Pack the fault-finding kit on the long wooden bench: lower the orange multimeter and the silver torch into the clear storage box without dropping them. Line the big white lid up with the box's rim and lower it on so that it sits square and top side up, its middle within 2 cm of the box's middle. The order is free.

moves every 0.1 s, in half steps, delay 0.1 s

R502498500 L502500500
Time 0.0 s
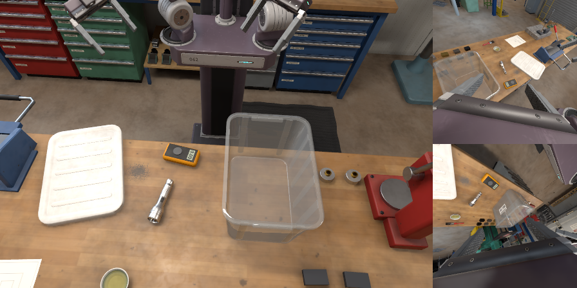C556 R432634432563563455569481570110e444586494 L532623419445568452434499575110e557582514

R502504500 L502504500
R502518500e500518500 L502518500e500518500
R502534500e500536500 L502534500e500536500
R502540500e500544500 L502540500e500544500
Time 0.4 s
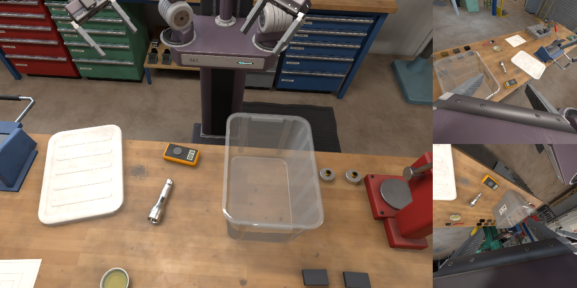C556 R432638432563563455569481570110e444589494 L532627419445568453434499575110e557586514

R502532500e500538500 L502532500e500538500
R502518500e500524500 L502520500e500524500
hold
hold
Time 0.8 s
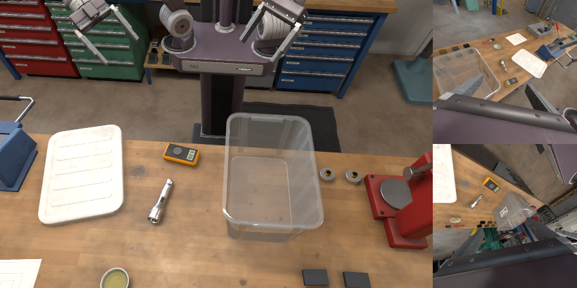C556 R432643432563563455569481570110e444595494 L532632419445568453434499575110e557591514

hold
hold
L486516484502500502497
L469532465506500504493
L459544453506498504500
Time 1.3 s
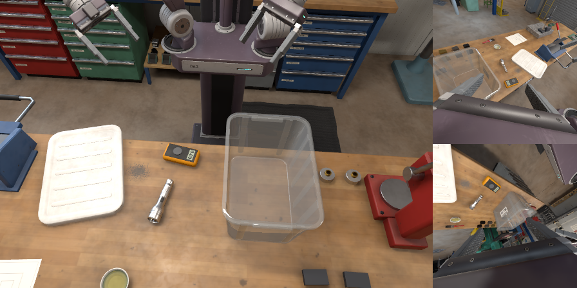C556 R432643432563563455569481570110e444595494 L530634417444568453434497575110e558591510

L451552447506496506488
L443560445506492506500
L437566443504490504494
L433566442502488504500
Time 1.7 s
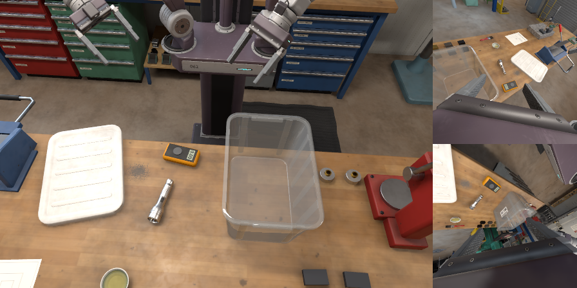C556 R432643432563563455569481570110e444594494 L519646406443569455432491572091e560590498

L433568446502486504494
L433570448502486504500
L431572450502486504495
L431572452500484502500
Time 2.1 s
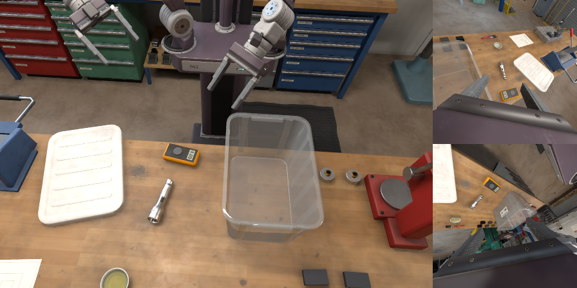C556 R432643432563563455569481570110e444594494 L504661394446569451425488566080e555592483

L431572454500482502494
L431572456500482502500
L433572458500482502494
L433572458498480502500
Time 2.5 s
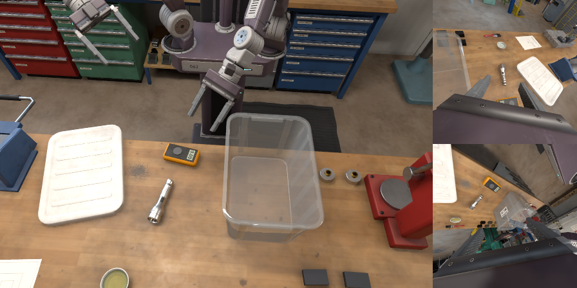C556 R432643432563563455569481570110e444594494 L489677384452569446418487556068e544599469

L433574458498480502494
L435576460498480500500
L439578459498480502493
L443580461498480502500
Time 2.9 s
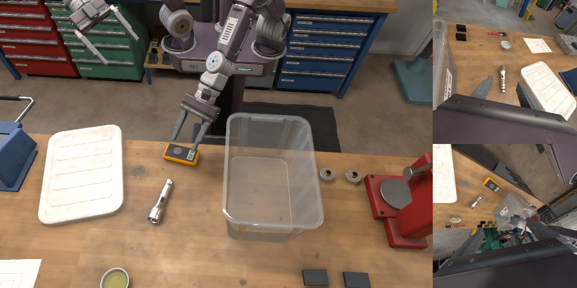C556 R432643432563563455569481570110e444594494 L475694376460569439411487543055e530612458

L447584461496482502495
L453588463496482502500
L459590463496484502500
L469584467498490502500
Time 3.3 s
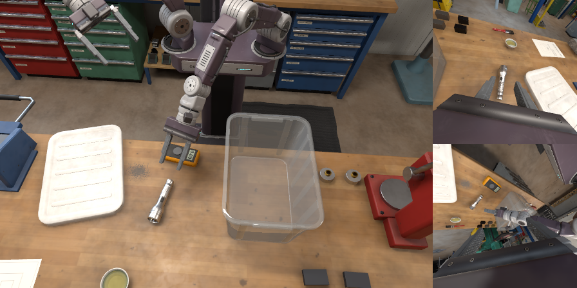C556 R432643432563563455569481570110e445594494 L464713367469568433406487531050e517631451

L479576472498494502500
L485560478
L490544484498500502500
L496522492
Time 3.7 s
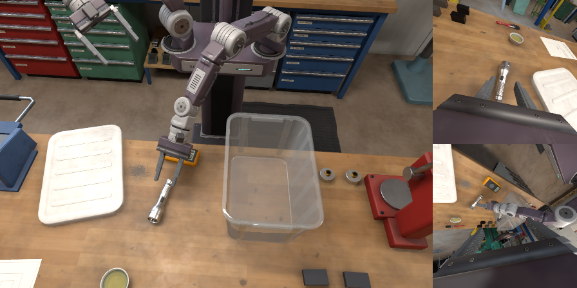C556 R432643432563563455569481570110e445594494 L460729362471567432405486527050e514646447

hold
hold
hold
hold
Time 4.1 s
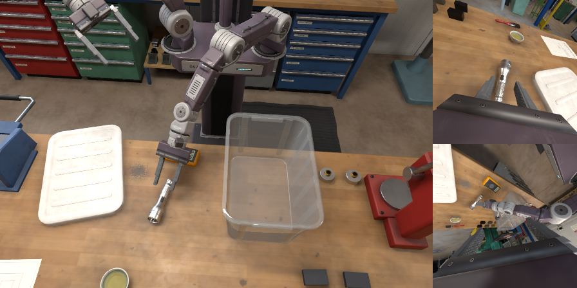C556 R432643432563563455569481570110e445594494 L459731361470567432405486528050e514648447

hold
L504496502
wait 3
L502510500
L500522496
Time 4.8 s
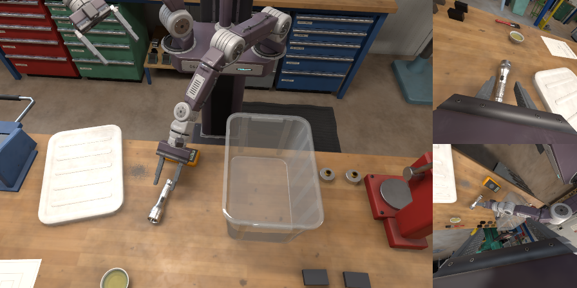C556 R432643432563563455569481570110e445594494 L459731361470567432405486528050e514648447

L498528492
L496532490
L496534490
L496532490
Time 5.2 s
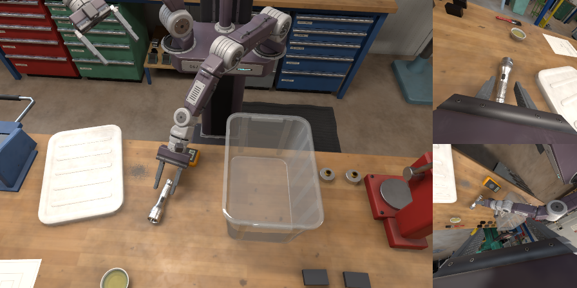C556 R432643432563563455569481570110e445594494 L458738359470567432405486528050e513657445

L498528492
L498522494
L500510496
hold
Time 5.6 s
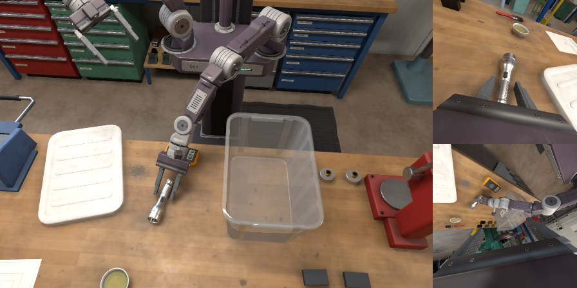C556 R432643432563563455569481570110e445594494 L458744357470567432405486528050e513665445

L502498502
hold
L502498502
hold
L504498502500500500460
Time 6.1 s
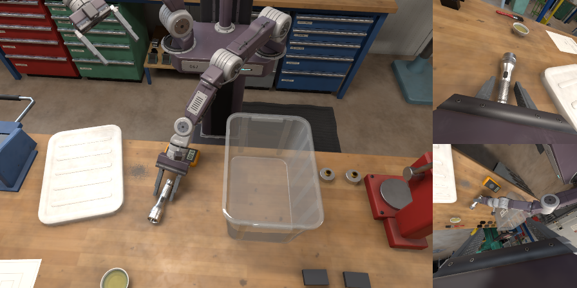C556 R432643432563563455569481570110e445594494 L457744357470567432405486528050e513666445

L502498502500500500460
L502496502498500502460
L502498504498500502471
L502498502500500500500
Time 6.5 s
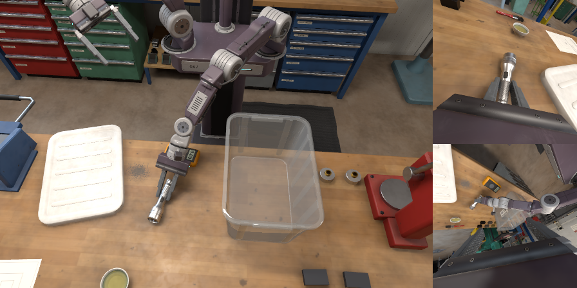C556 R432643432563563455569481570110e445594494 L458744357470566431405486528029e513665445

hold
hold
hold
hold
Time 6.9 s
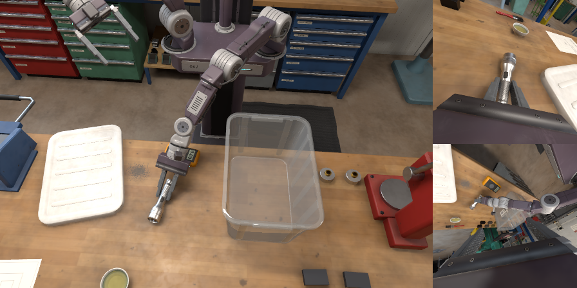C556 R432643432563563455569481570110e445594494 L457744357470566431405486528029e513666445

hold
L504484504
L504468504
L502448502500500500500
L504434502
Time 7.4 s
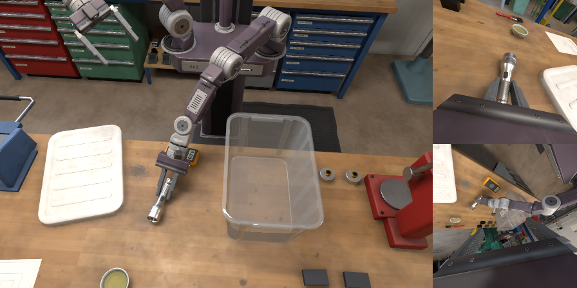C556 R432643431563563455569481570110e445594494 L458740357470567432405486528029e513659445

L508410502498500500500
L514390502496502500500
L528380501494506500500
L544380499494508500500
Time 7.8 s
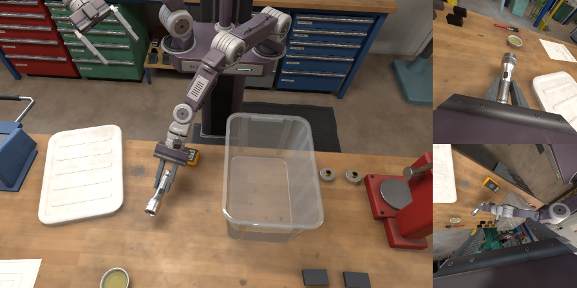C556 R432643432563563455569481570110e445594494 L459720357470566431405487529029e517640447

L560384499492510502500
L570388498492512502500
L580398498492512500500
L590406498494512500500
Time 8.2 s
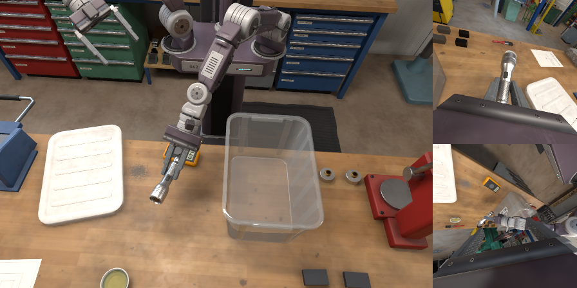C556 R432643432563563455569481570110e444594494 L472696356463562430408487537029e529620450

L596414498496512500500
L602422498498512498500
L610432499502510494500
L616440501504510492500
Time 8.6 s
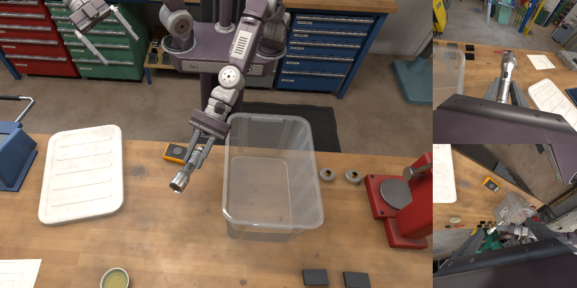C556 R432643432563563455569481570110e444595494 L492679355457560432412489546029e544608455

L618446499504508492500
L622452497504508490500
L626462497506508486500
L628476497508506482500
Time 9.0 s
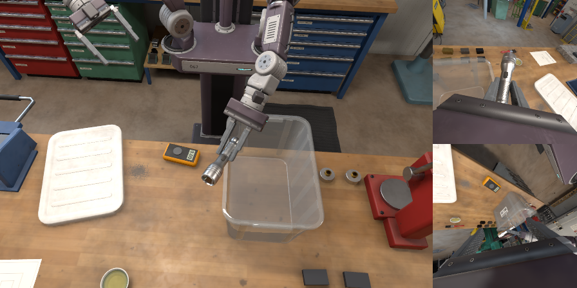C556 R432643432563563455569481570110e444595494 L516668355457565438415493552029e555604457

L622510493510504482500
L606546490510504482500
L564582487506502488500
L520610486
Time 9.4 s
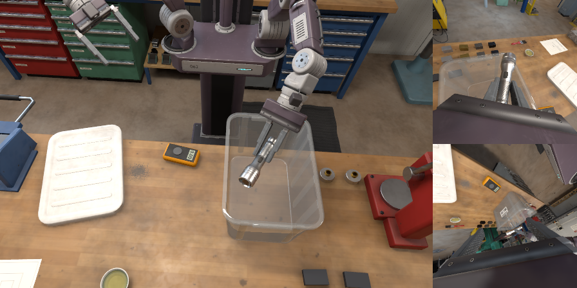C556 R433643432563563455569481570110e444595494 L540673353463575445417499555029e562609451

L496624488500500498500
L490624488
L490624490
L492624492
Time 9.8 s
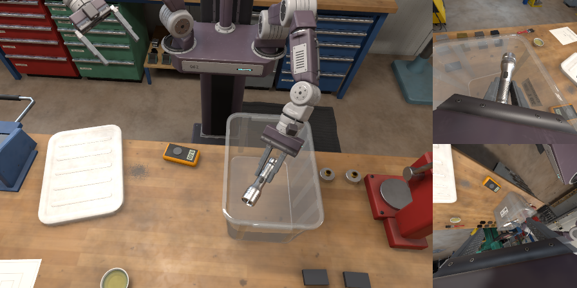C556 R432643432563563455569481570110e444594494 L539700349464576446417500556029e562620442

L494622492
L494616490
L494600492
L494584494
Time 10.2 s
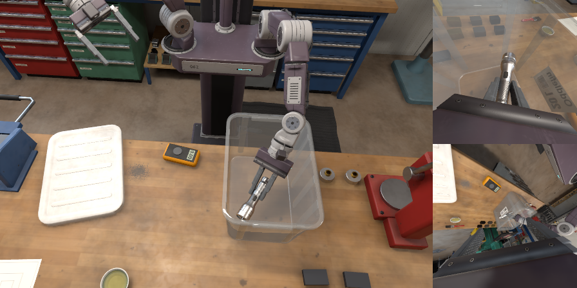C556 R432643432563563455569481570110e444594494 L537725347464576446417500556029e561635433

L496564496
L498548498
L498536498
L498526498
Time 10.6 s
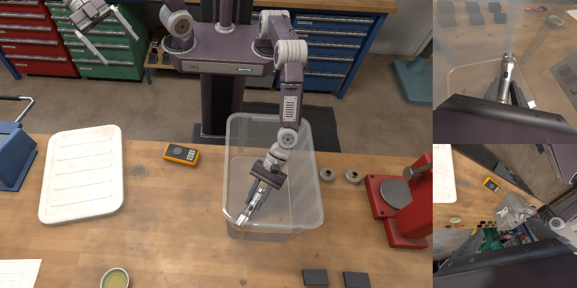C556 R432643432563563455569481570110e444594494 L536739346464576446417500555029e561645430

L500518500
L500514502500500500515
L500508502
hold
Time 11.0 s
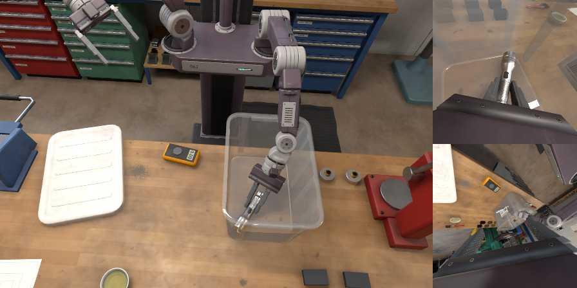C556 R432643432563563455569481570110e444594494 L536743345464575445417500555044e561648430

hold
hold
hold
hold
L504466506
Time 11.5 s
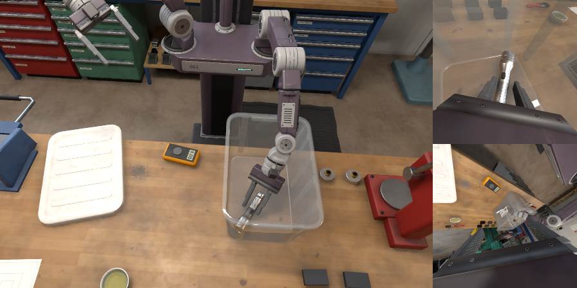C556 R432643432563563455569481570110e444594494 L536743345464576446417500555044e560648430

L506432508
L508408514
L508394516
L510380516
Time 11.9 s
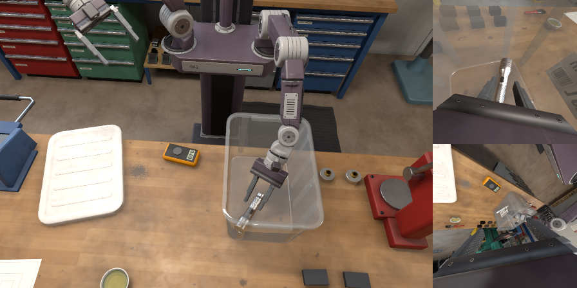C556 R432643432563563455569481570110e444594494 L537728347464575445417500555044e561633434

L512372518
L512370518
L510368518
L512368516
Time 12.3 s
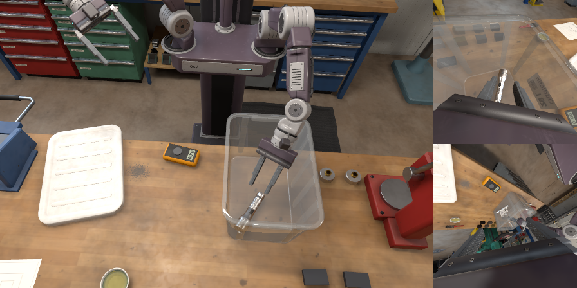C556 R432643432563563455569481570110e444595494 L539701350464575445417500555044e562616444

L510368516502500500505
L499370522502506498500
L483380532502514494517
L447420551502530490500
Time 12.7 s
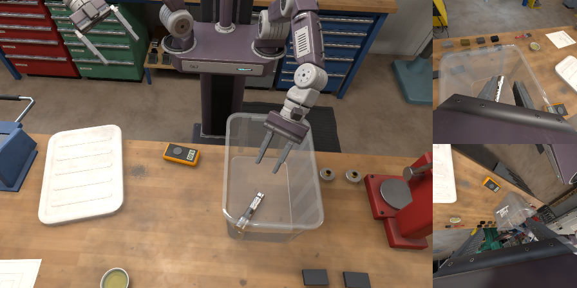C556 R432643432563563455569481570110e444595494 L539674354463576447418501558044e562607453

L410466566504546484526
L390506571506552484500
L386532569508552484509
L390552567508550486500
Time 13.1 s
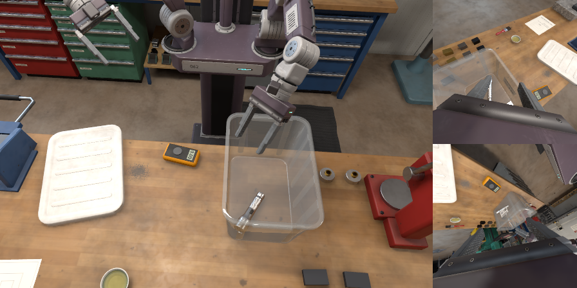C556 R432643432563563455569481570110e444595494 L520668367457582462441507580079e554606456

L396562566508548486508
L402570568508546488500
L408576566506544488507
L416584564506542490500
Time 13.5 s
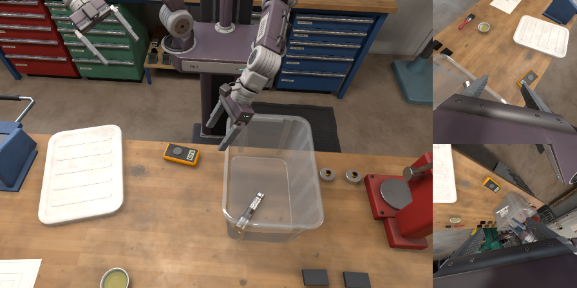C556 R432643432563563455569481570110e444594494 L498682380456588482472506596094e544610453

L423588562506542490508
L427592560506540490500
L431596558506538490508
L439600557504536492500
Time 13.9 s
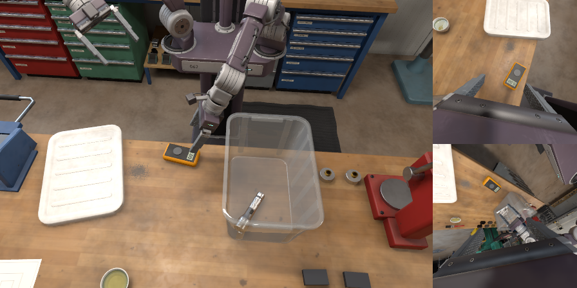C556 R432643432563563455569481570110e444594494 L481702393461592498503503600110e533620448

L445602551504534494500
L459598539502526496500
L471588527500516498500
L484570514
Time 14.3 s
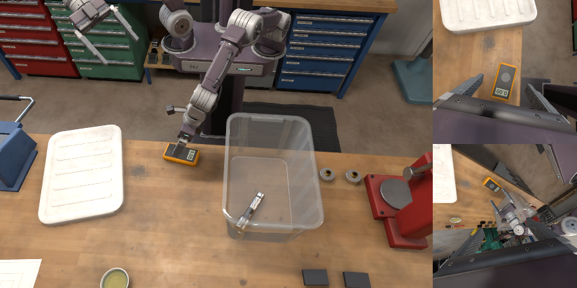C556 R432643432563563455569481570110e445594494 L470724403467594509525500597110e523634445

L492550504
L498526502
hold
L502498502500500500500
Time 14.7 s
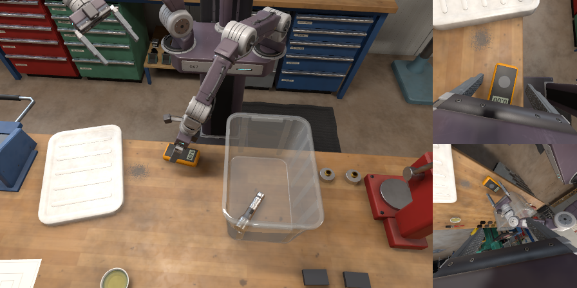C556 R432643432563563455569481570110e445594494 L468733404467594509526500596110e522638444

hold
hold
L500510502
L498520502
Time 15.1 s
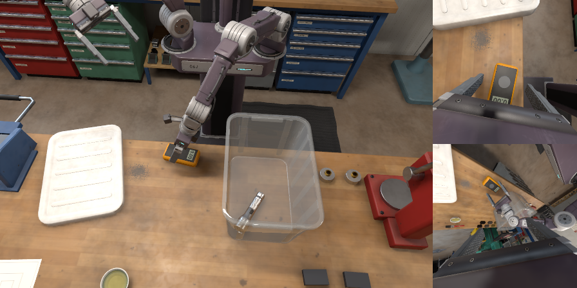C556 R432643432563563455569481570110e444594494 L468733404467594509526500596110e522639444

L498528502
L496532502
L496532504
L498532504
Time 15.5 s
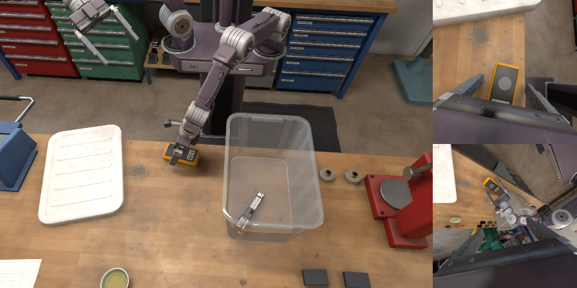C556 R432643432563563455569481570110e444594494 L467740404467594509526499596110e520644443

L498528502
L498522502
L500512502
hold
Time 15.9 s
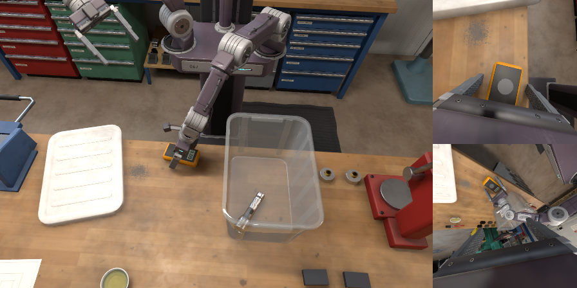C556 R432643432563563455569481570110e445594494 L466746404467594510526499596110e519648442

hold
hold
L502498502500500500460
L502498502500500500460
L502498502500500500460
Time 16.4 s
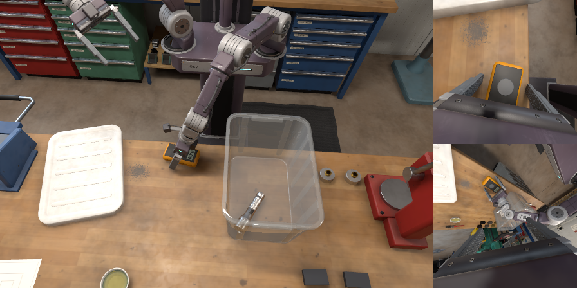C556 R432643432563563455569481570110e445594494 L466746404467594509526500596090e519648442

L502498502500500500460
L502498502500500500490
L502498502500500500490
L502498502500500500490
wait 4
L502482502
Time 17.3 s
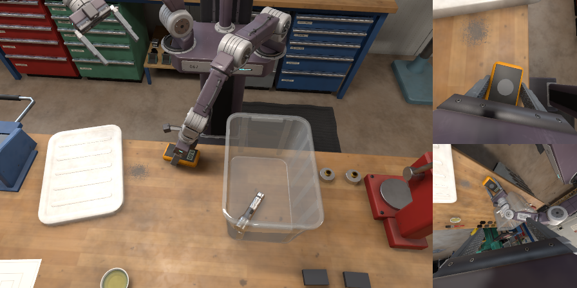C556 R432643432563563455569481570110e444594494 L466746404467594509526499596075e519648442

L502464502
L502444502
L504428502
L506402498
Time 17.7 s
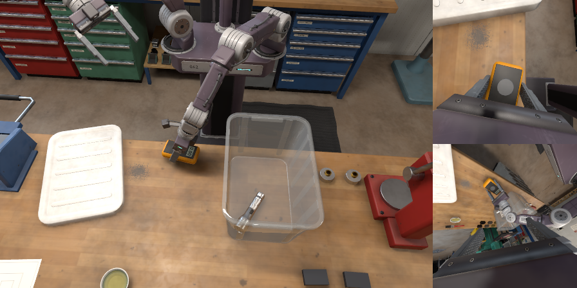C556 R432643432563563455569481570110e445594494 L466736404467594509526500597075e521641444

L512382494500498500500
L520372488
L528370483502496498500
L538372479502494498500
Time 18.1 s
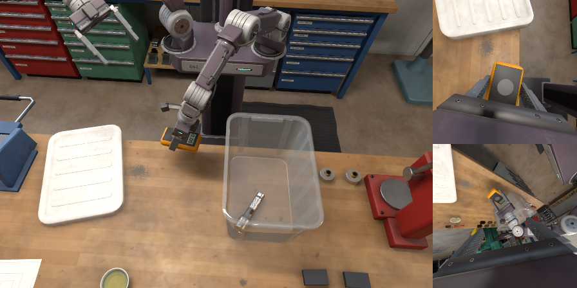C556 R432643432563563455569481570110e445594494 L469710401467594509524499597075e525628447

L547374475500492500500
L561382473500494500500
L573390472500494498500
L589404468500492498500
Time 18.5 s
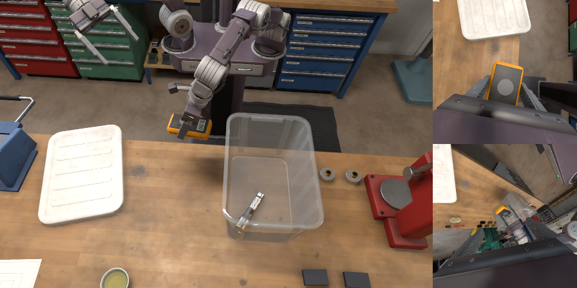C556 R432643432563563455569481570110e444594494 L481685395467594507519499598075e533621447

L605420466500492498500
L617436467500494500500
L623452469500494500500
L627466469500492500500
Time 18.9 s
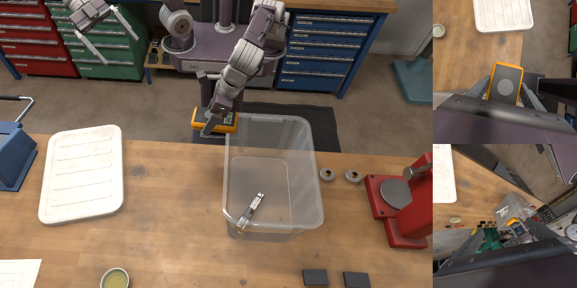C556 R432643432563563455569481570110e444594494 L504671388467594506514499599075e544619444

L631478469500492500500
L631496471498492500500
L627518473498492500500
L603552478500494500500
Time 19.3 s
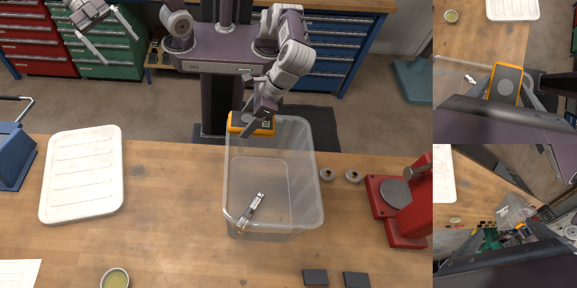C556 R432643432563563455569481570110e444595494 L531671381466594503508500600075e557621441

L572586484
L534612493
L506626500498498498500
L492630504
